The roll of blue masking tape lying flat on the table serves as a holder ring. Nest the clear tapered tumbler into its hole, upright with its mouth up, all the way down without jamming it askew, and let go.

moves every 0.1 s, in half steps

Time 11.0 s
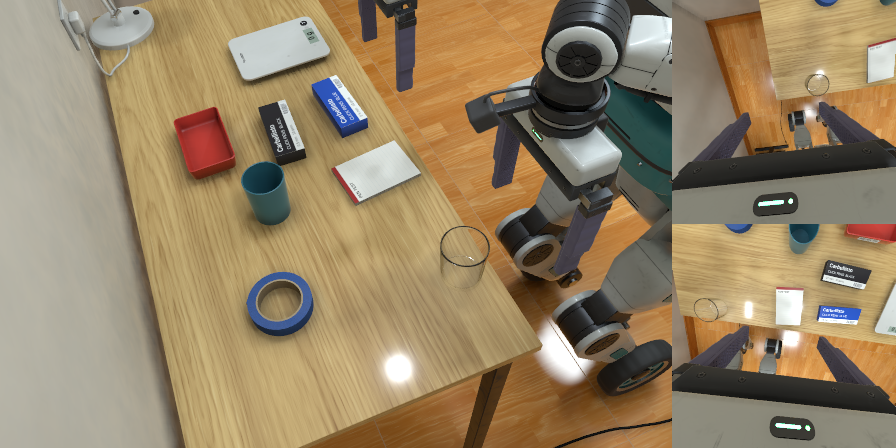C554 R502657442500600500464500593128e532603510 L542649353500600500464500593128e612595329

hold
L499506504499498502500
L498516510495498507500
L497526518492496511500
L496538529490492517500
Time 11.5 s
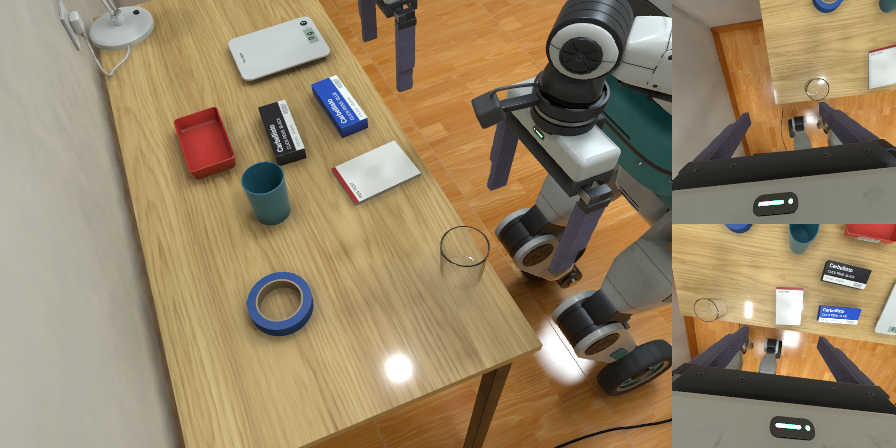C554 R502657442500600500464500593128e532603510 L542653356495600497462501592128e613595328

L495550535487490522500
L493558541484490526500e509486509
L492562546486488527500e501480520
L494562547486488527500
L495560545483488527500
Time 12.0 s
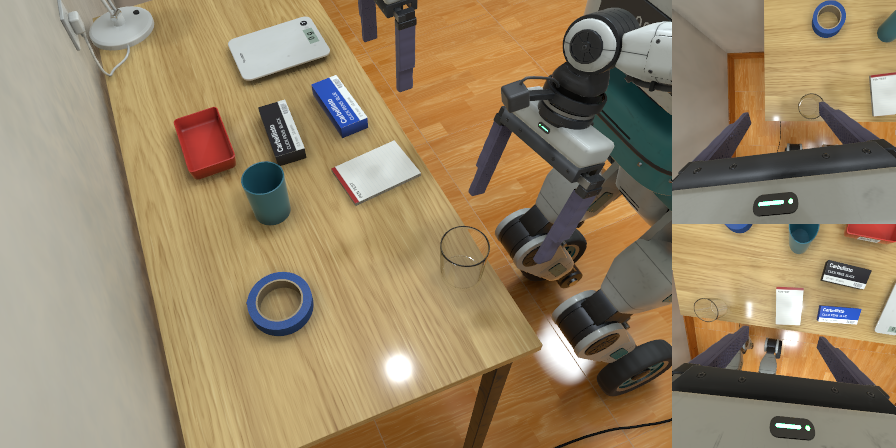C554 R502657442500600500464500593128e532603510 L540671369471593478450504587128e614590332

L495560545483488527500
L495560545485488528500
L495560545485488528500
L497560547486488527500
L497558547486488527500e424502622
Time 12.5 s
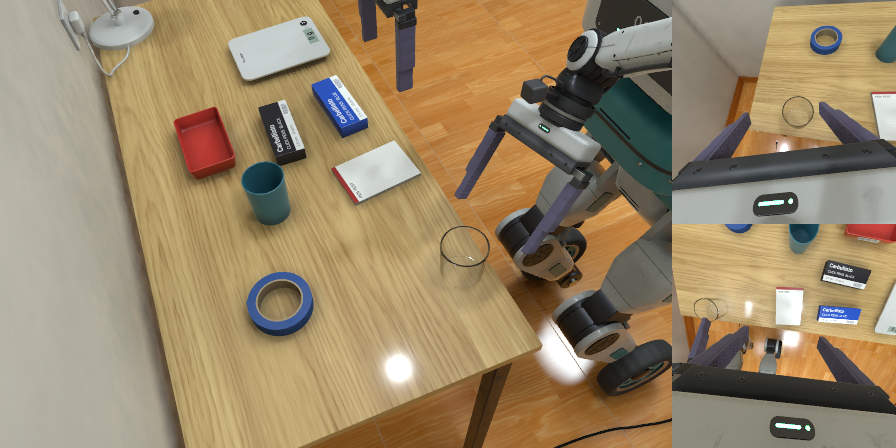C554 R502657442500600500464500593128e532603510 L538688381451578460440504580128e598584355

L496552541487490525500e429514621
L499546536489492522500e441528605
L499534526493494517500e455532574
L499520519495496511500e468530541
L500510510498496506500e479522512
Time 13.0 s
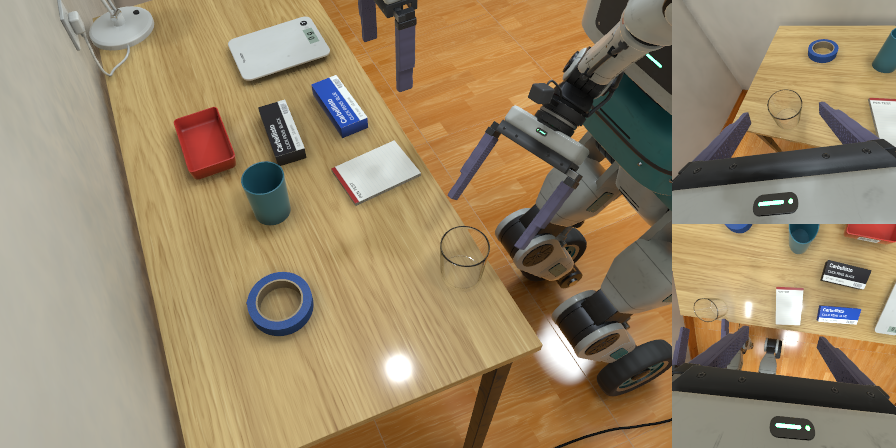C554 R502657442500600500464500593128e532603510 L538697389442565450435500576128e583591380

L499506504e485516494
L498502499500500500500e493510490
Le497504493
hold
L502500501
hold
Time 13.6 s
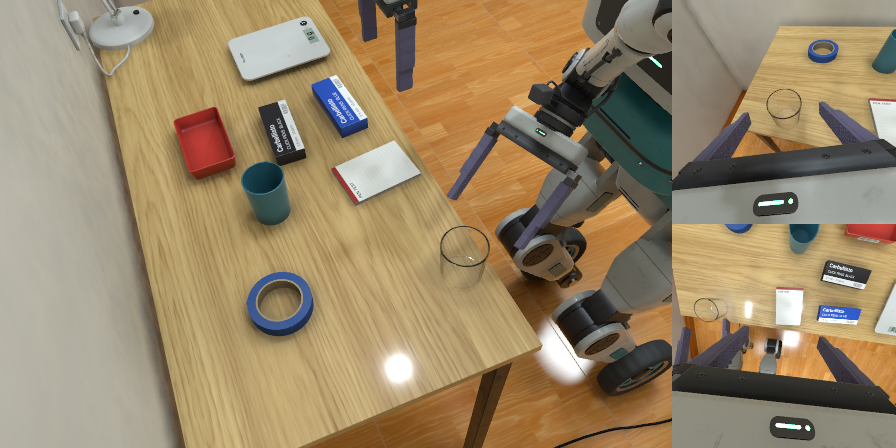C554 R502657442500600500464500593128e532603510 L538698389442564450434500575128e580593379

hold
L498502499
L493508493
L485516487e485520480
L475526480e475536465
L468534473e476536471
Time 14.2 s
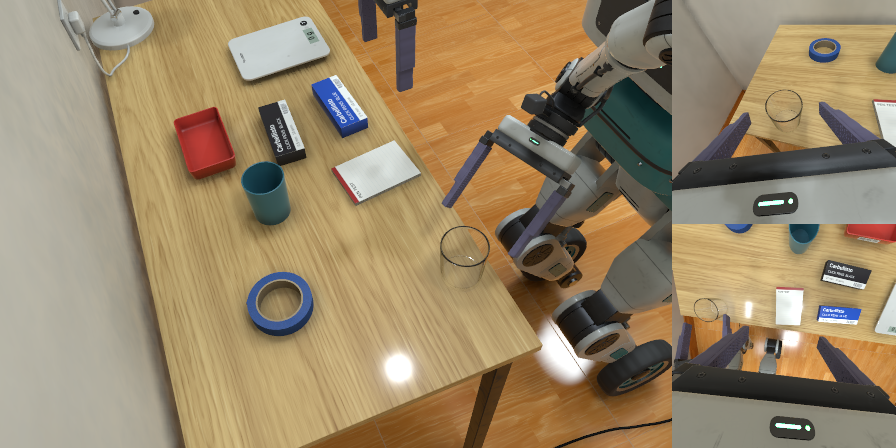C554 R502657442500600500464500593128e532603510 L535701387443565450434500575128e577598375

L466536469
L466534471e481536472
L472530478e482540463
L479524481500500500477e487530474
L485516487
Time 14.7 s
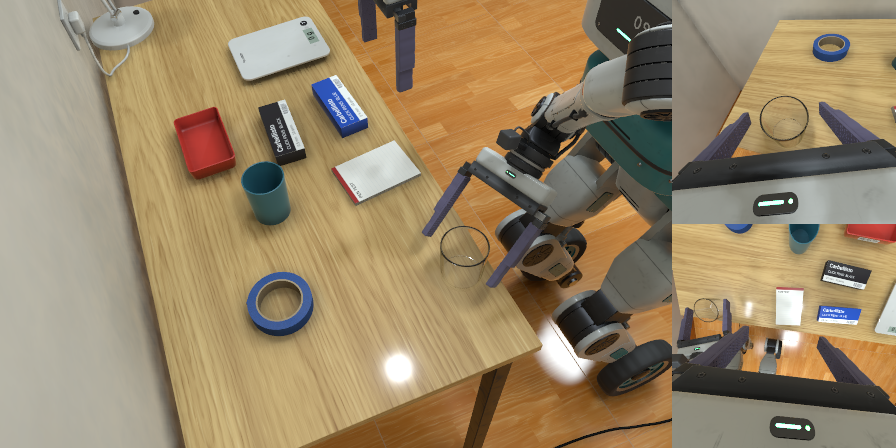C554 R502657442500600500464500593128e532603510 L526710379443565450434500575128e572607368

L489512492
L493506495
hold
hold
L500500500
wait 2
L500500500500500500467
hold
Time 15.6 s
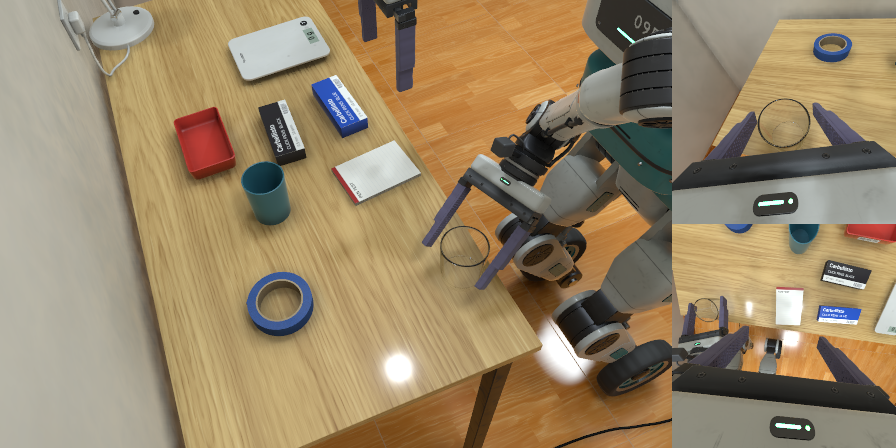C554 R502657442500600500464500593128e532603510 L525712378442564450434500575105e572609367

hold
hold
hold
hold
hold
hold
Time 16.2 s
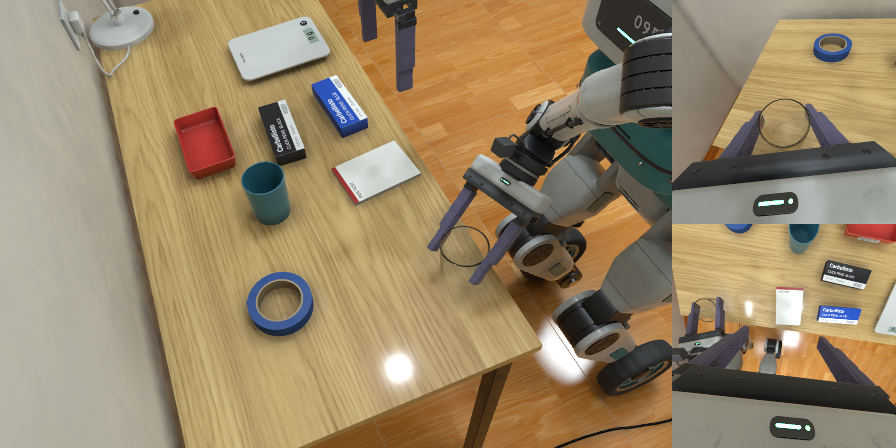C554 R502657442500600500464500593128e532603510 L525712378442564450434500575080e572609367

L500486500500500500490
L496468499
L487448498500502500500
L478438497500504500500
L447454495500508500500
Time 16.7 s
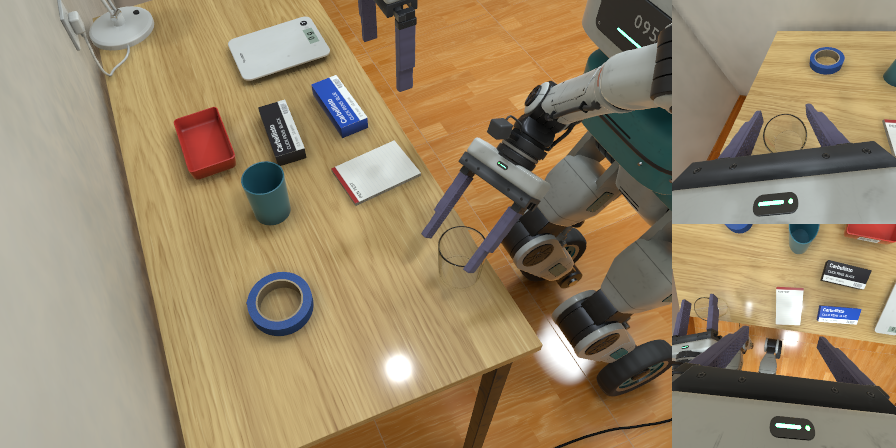C554 R502657442500600500464500593128e532602510 L520700378441565451436500577080e577602364

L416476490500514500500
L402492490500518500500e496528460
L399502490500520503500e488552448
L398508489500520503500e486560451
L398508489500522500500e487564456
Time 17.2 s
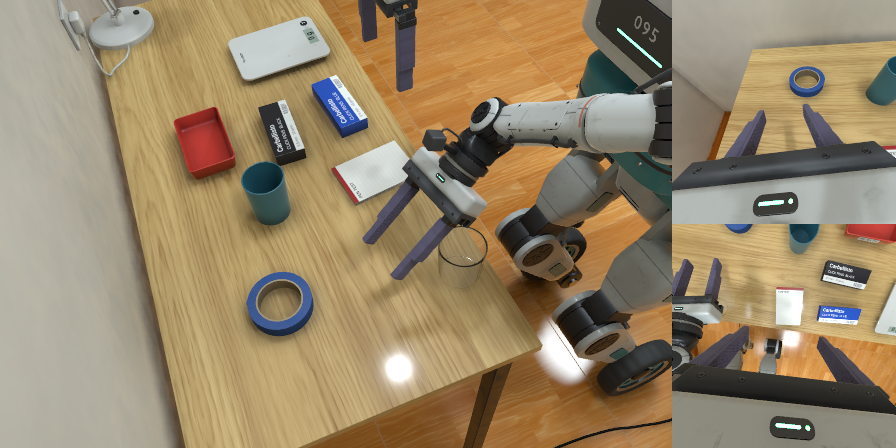C554 R502657442500600500464500593128e532603510 L493699374434565462450500586070e576610353

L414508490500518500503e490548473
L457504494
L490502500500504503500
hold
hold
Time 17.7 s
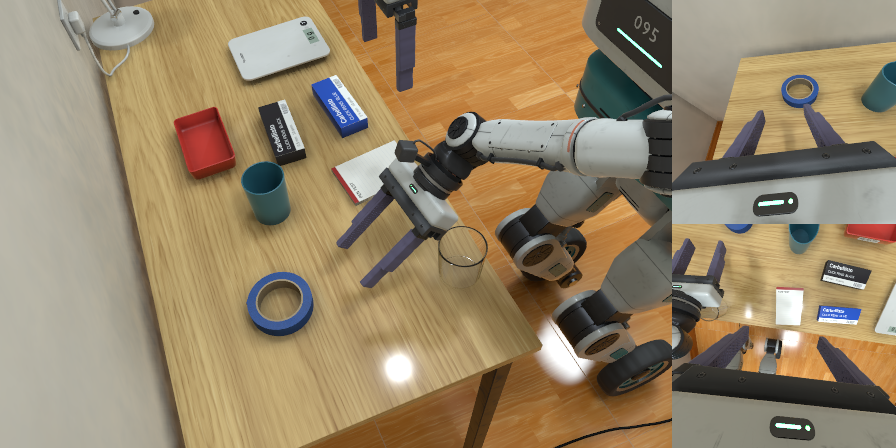C554 R502657442500600500464500593128e532603510 L485700373431564466455500590073e574616350

L502500501500500500540
L512494504500500500540
L526488508500500500535
L544482514500498500500
L562480519500496500500
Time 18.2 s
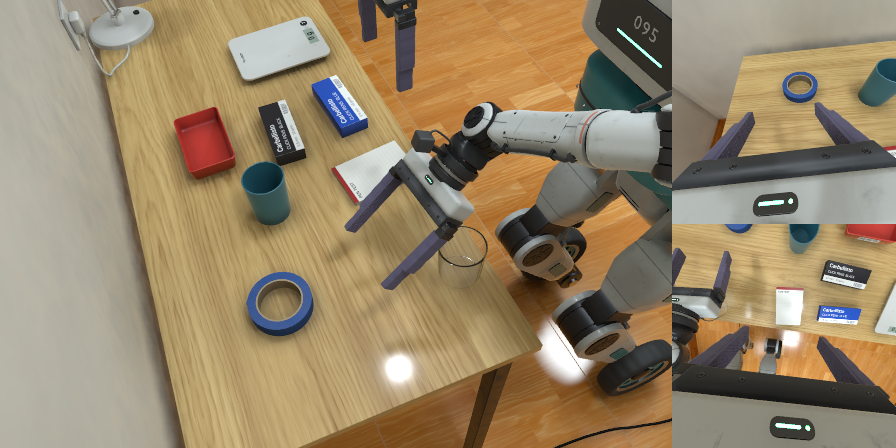C554 R502657442500600500464500593128e532603510 L492697376432564465455500589113e576613349

L578486525500492500500
L591496527500488500500
L595502528498484499500
L595506528498482499500
L595508528500482500500e488490541
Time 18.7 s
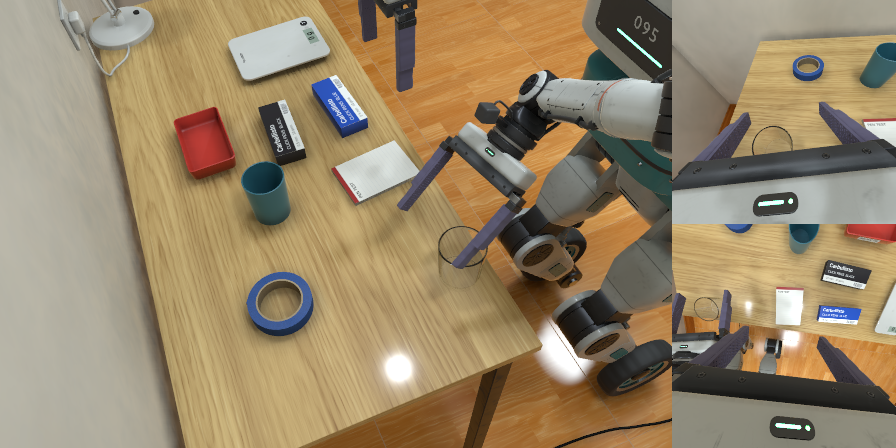C554 R502657442500600500464500593128e532603510 L515696383436564458445500584128e577609353

L594508527500484500500
L583506524500486497500
L568504521500486497500
L548504515500490500500
L530504509500494500500
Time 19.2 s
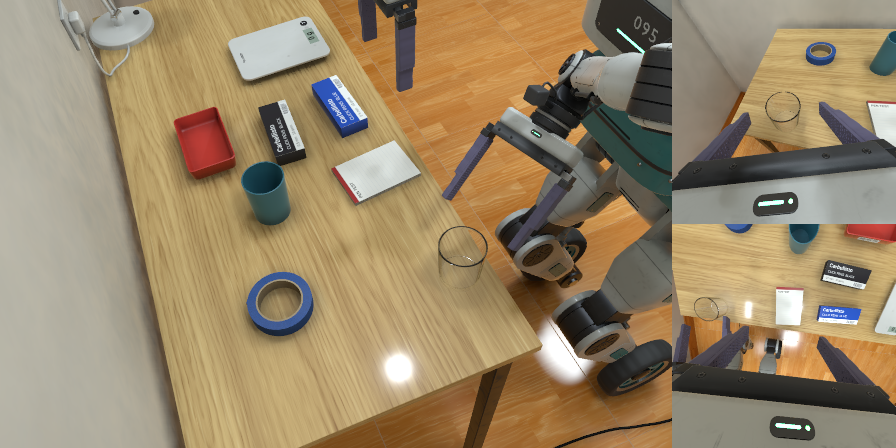C554 R502657442500600500464500593128e532603510 L536697389441564450435499576128e574608363

L515502503
L506502502
hold
hold
hold
L492508494
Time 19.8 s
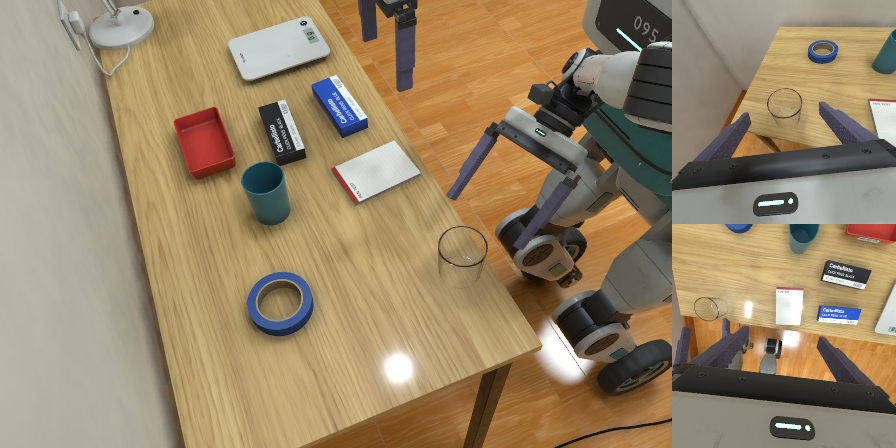C554 R502657442500600500464500593128e532603510 L538697389442564450434500575128e573608364

L485516487
L473528479
L467534474
L465538470
L465536470
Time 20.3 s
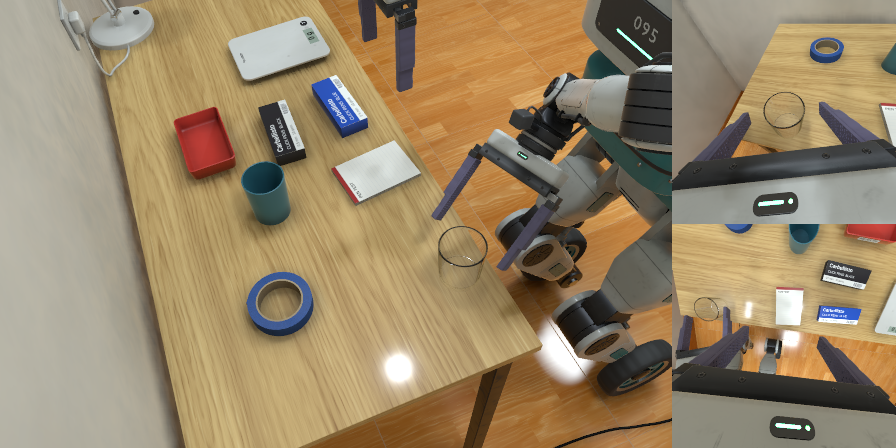C554 R502657442500600500464500593128e532603510 L530705383442564449434500575128e572613360

L471530475
L481524482500500500477
L485516487
L487512491
L495508494
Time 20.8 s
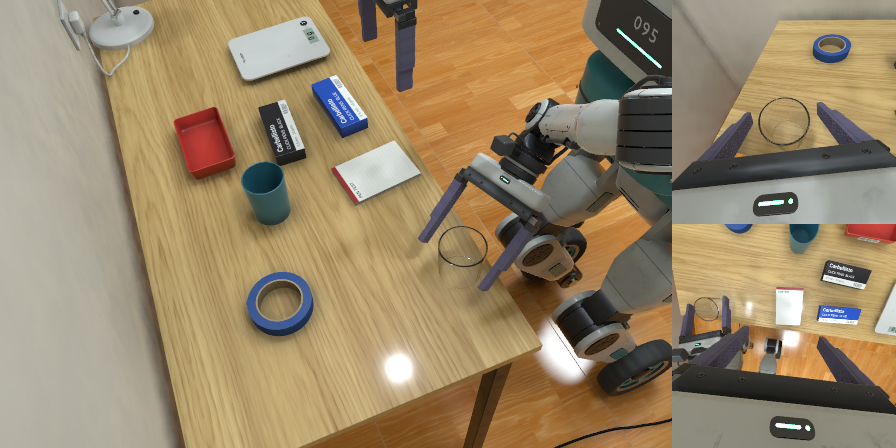C554 R502657442500600500464500593128e532603510 L524712378442564449434500575109e571617358

hold
hold
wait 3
L500498500500500500467
hold
hold
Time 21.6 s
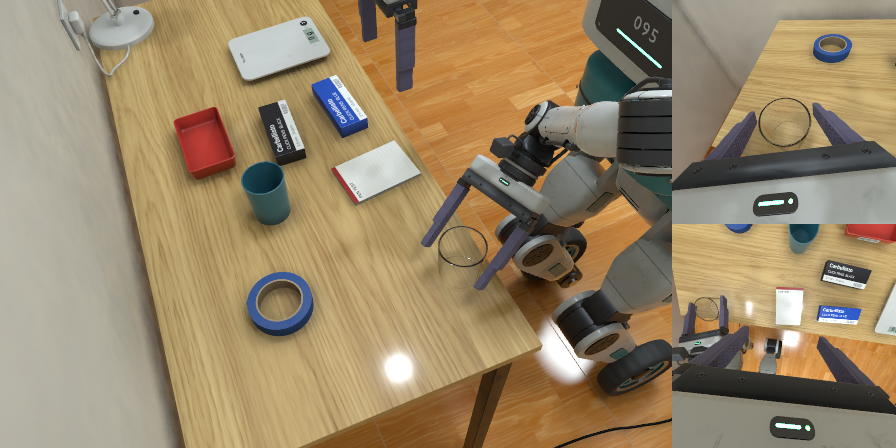C554 R502657442500600500464500593128e532603510 L524712378442564449434500575105e571617358

hold
hold
hold
hold
hold
L497486500500500500490
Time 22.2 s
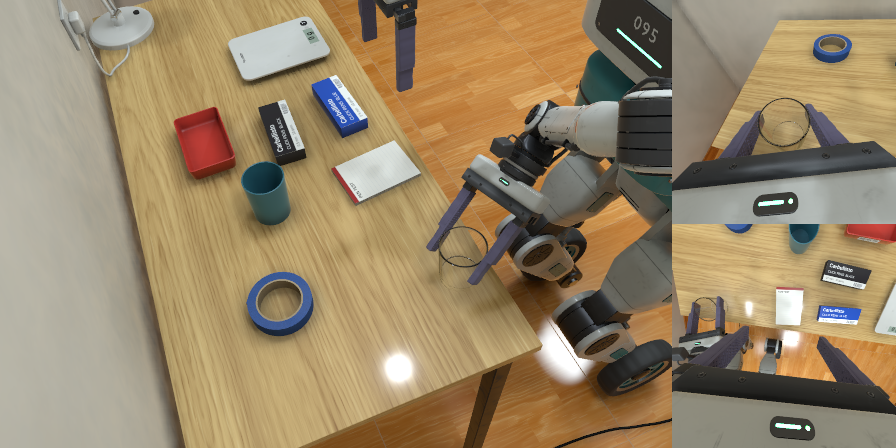C554 R502657442500600500464500593128e532603510 L524712378442564449434500575080e571617358

L496470499
L488450499500502500500
L475438497500504500500
L446450494500508500500
L418470491500514500500
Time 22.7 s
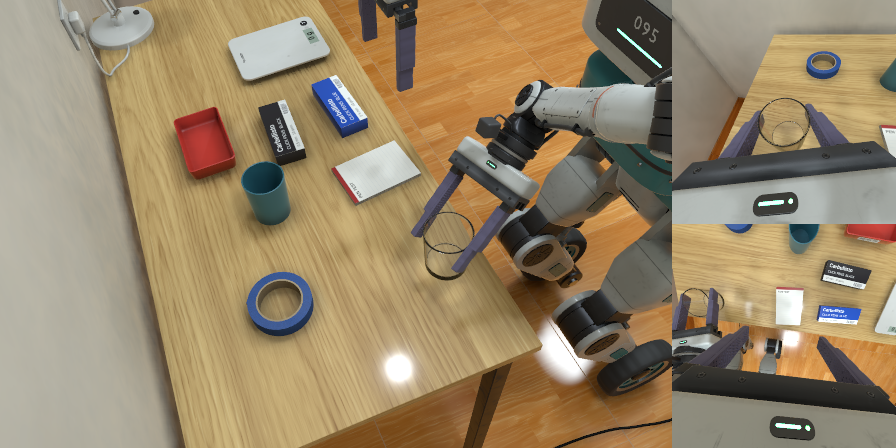C554 R502657442500600500464500593128e532603510 L515699377440565452438500578079e576610354

L405490489499518502500
L400500488500520503500
L399506487502520501500e493518493
L399506487500520500500
L398506492499522502500e487540491
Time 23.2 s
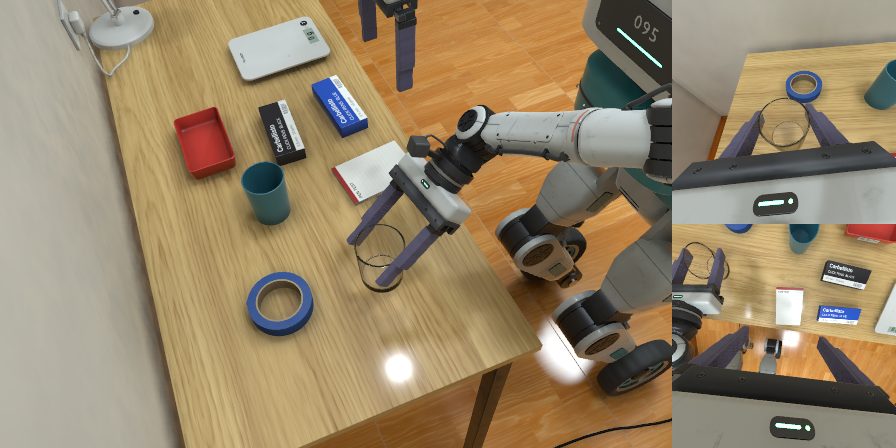C554 R502657442500600500464500593128e532602510 L487700373433564464453500588079e575614351

L400508493500522500500e486554485
L400506488500520500500
L400504488500520503500
L401506491500520503500
L404506491500520500500
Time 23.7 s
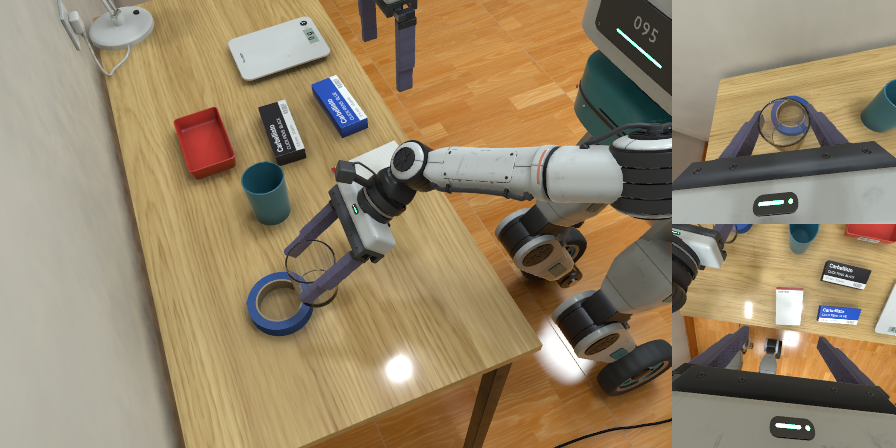C554 R502657442500600500464500593128e532603510 L459702370427565477470500596079e570627352

L414506493500518500500
L429504496500514503500
L451502497500510503500
L471500499499506502500
L486500502
